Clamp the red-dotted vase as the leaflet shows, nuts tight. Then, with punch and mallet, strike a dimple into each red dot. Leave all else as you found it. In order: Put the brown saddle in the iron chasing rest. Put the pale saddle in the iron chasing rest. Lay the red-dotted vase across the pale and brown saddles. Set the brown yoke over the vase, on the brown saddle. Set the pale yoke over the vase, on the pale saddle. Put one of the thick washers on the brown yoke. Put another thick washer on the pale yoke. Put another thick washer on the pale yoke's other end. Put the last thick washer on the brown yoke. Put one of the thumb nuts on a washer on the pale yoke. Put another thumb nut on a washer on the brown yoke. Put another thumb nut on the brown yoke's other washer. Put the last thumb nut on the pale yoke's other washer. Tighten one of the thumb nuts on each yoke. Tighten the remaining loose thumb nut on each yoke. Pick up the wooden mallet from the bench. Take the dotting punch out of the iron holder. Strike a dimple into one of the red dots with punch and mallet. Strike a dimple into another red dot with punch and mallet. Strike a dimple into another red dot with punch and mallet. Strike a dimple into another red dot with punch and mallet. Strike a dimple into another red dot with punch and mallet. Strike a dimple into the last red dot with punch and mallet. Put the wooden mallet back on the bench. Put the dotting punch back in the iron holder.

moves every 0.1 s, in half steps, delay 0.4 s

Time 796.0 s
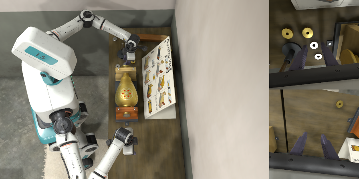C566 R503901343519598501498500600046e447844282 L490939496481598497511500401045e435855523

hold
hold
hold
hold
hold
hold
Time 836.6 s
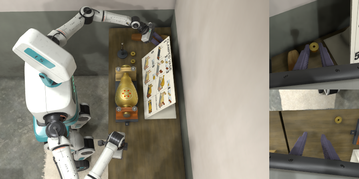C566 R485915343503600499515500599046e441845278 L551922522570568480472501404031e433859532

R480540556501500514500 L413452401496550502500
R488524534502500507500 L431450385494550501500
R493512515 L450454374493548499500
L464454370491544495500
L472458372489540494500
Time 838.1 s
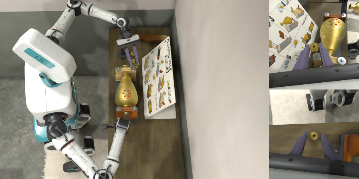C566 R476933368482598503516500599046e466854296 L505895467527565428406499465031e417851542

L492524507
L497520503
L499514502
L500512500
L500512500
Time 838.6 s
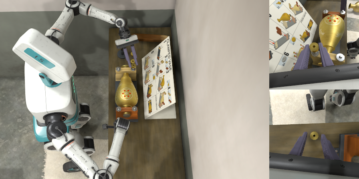C566 R476933368482598503516500599046e466854296 L503899469527564428407499464031e414852542

L500510500
L500508500
hold
L500502500
hold
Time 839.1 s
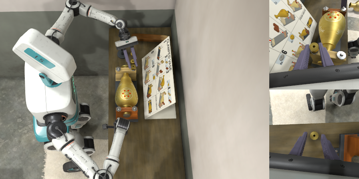C566 R476933368482598503516500599046e466854296 L503903469527565429407500464031e414854542

hold
L500502500500500500511
L500504500
hold
hold
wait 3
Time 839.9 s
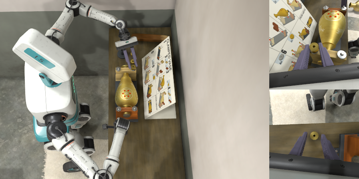C566 R476933368482598503516500599046e466854296 L503904469527564428406500465037e414854542

R502508501502500501500
R503518503
R503528503
R502530501500502500500
R500526500
R501520498500500500460
R500512500500500500460
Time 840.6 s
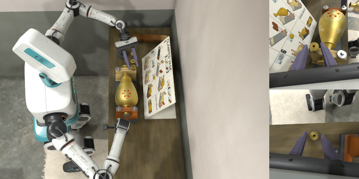C566 R476935368481598503516500599046e466855296 L503904469527564428407500464042e414854542

R500504500500500500460
hold
R500500500500500500469
hold
hold
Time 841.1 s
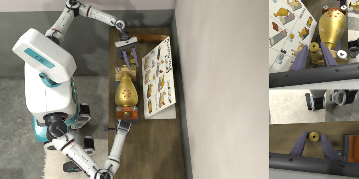C566 R476941368481598503516500599046e466858297 L503904469527564428407500465042e414854542

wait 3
R500484500 L498482499e502484501
R500464500 L500462500502500501500e497480503
R500434503 L501446506506500502500e504478501
R500408510 L499446514512500504506
R501394524 L499474533527500511500
R500394541 L497514554543502517500
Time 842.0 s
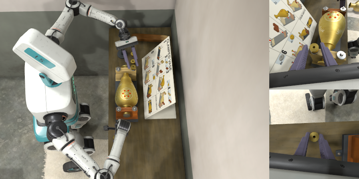C566 R476939369481598503516500599031e466857297 L503902469527565428407500465042e414853542

R501404562e545460552 L499552574556502523500
R503418579 L498576586565500527500
R502440589 L498594586567498526500
R501460591 L497606577559500522500
R501476572 L496614559543500517500
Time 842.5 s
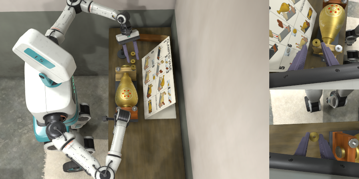C566 R477911378481598504516500599031e472847302 L503899481517586453406500465048e421845540

R501488547 L498610537528500510500e537526476
R501496521 L499584517515500504500e523518485
R501500506 L499552504507500501500e508514493
L499524502
R500500500
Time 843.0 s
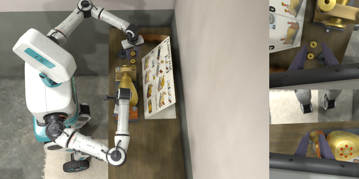C566 R477901397481598503516500599031e483842320 L503924498501600495407499464048e433846534

hold
hold
R510498510 L500500500
R518498522
R520506524
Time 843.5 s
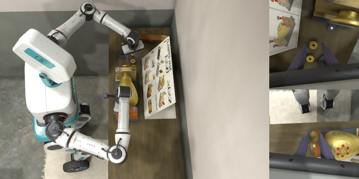C566 R477900399481598504516500599031e483842322 L502934500500600501407500464048e436849531

R515514517
R508514509
R503512503
R500512500
R498512499
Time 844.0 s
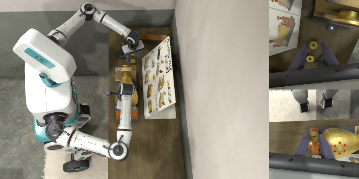C566 R481902403481598503516500599031e485843326 L502934500500600501407500464048e436849531

R500510500
R500508500
hold
hold
R501502498500500500511
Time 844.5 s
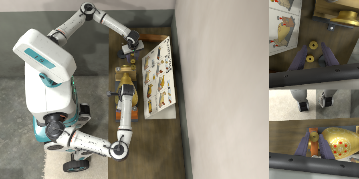C566 R482905403481598503516500599031e485844326 L502934500500600501407500464048e436849531

hold
hold
hold
hold
R499500502
hold
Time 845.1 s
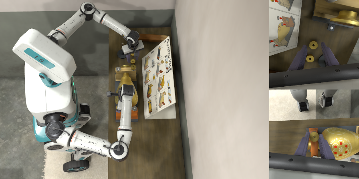C566 R482906403481598503516500599041e485845326 L502934500500600501407500464048e436849531

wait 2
L502516501
L502530504
L502536504
L502532501499500502460
L500520500500500500460
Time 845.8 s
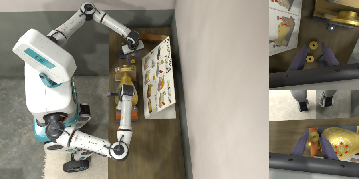C566 R481906403481598503516500599042e485845326 L503935500500600500407500464048e437850531

L500508500500500500460
L498502499
L500500500500500500460
L500500500500500500490
L499500502500500500490
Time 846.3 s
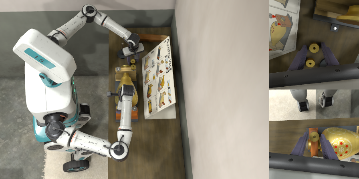C566 R482906403481598503516500599042e485845326 L503942500500600500407500464048e437853530

L500500500500500500490
L500500500
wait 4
R500486500 L500484500
R501468498 L500462500
R502456494 L500428497
R505454484500500500504 L500400490
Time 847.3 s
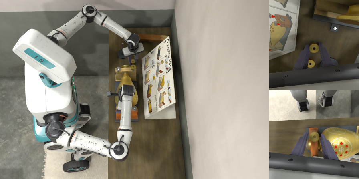C566 R481906403481598503516500599042e485845326 L503942500500600500407500465031e437853530

R514464454498500499500 L502386481
R525478422500500497500 L501384470
R532492403501500496500 L502390450e517448485
R536502392498500496500 L503398433
R535510390498500496500 L503414417
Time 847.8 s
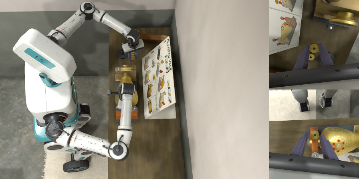C566 R483896400481598504516500599042e484840323 L503924499500600500407500464031e436845532

R538514389498500496500e445504422 L503432404
R538516389497500495500e444500432 L504450390
R537518391498500493500 L505466383
R533518398 L504484380
R531516407498500496500 L504494377
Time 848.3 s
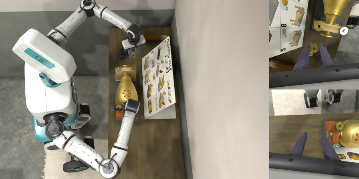C566 R490896375485599503517499599046e474841304 L503899484500600500407500464031e441835527

R523512431498500496500 L504502377
R514508457 L504506377
R508504481 L504510380
L504514380
L504524387
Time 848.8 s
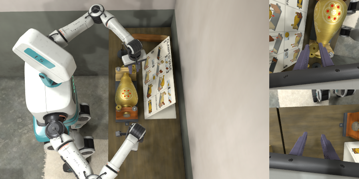C566 R499900347489599503516499599046e458843288 L503891452499600501407500464031e455829509

L504534400
L504536434
L502532468
L500520490
L500506500
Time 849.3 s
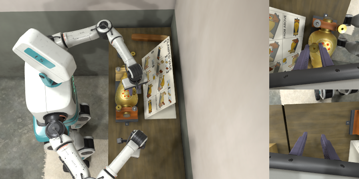C566 R501901341490599502516500599046e455843286 L503894419499600501407499464031e466830483

hold
hold
L501498486
L503498471
L502506468
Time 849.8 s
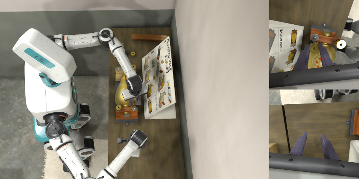C566 R501901341490599502516500599046e455843286 L504901410500600500407500464031e467834475

L503514477
L503514490
L501512498
L500512500
L500512500
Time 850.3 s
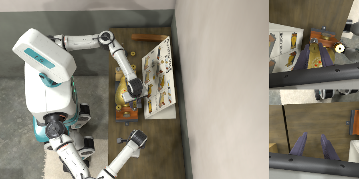C566 R501901341490599502516500599046e455843286 L504901405499600500407500465031e468834470

L500510500
L500508500
L500506500
hold
hold
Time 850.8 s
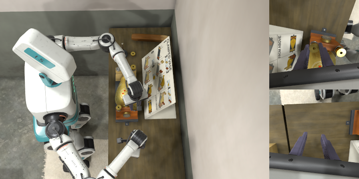C566 R501901341490599502516500599046e455843286 L504905404500600500407500464031e468836469

L500502500500500500511
L500504500
hold
hold
hold
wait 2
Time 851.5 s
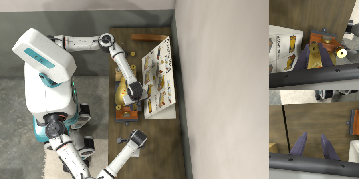C566 R501901341490599502516500599046e455843286 L504906404500600500407500464031e468837469

hold
L500482500
L500464500
L502446507500498500500
L506436518500496500506
L514446550500486500500
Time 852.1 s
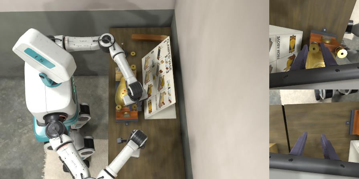C566 R501901341490599502516500599046e455843286 L504905404500600500406500465042e468836469

L521464582500478500500
R500500500 L530484606500472500500
L531498615500470500500
L529508616500468500500
L528512618502468501500e477500569
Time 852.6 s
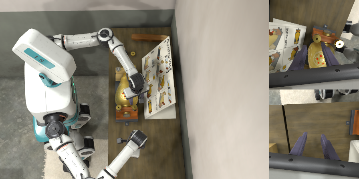C566 R501901341490599502516499599046e455843286 L507892411500600500409500458048e467830473

L521516620502468501500
L513514621500468500500
L503516621500468500500
L493514620500466500500
L484514618502468501500
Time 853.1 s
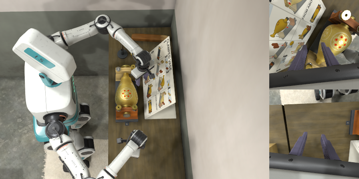C566 R501901341490599502516500599046e455843286 L516893446500600500428500431048e461830498

L477514618502468501500
L468516616502468501500
L462522613501470498500
L462538608500470500500
L465556598502472501500
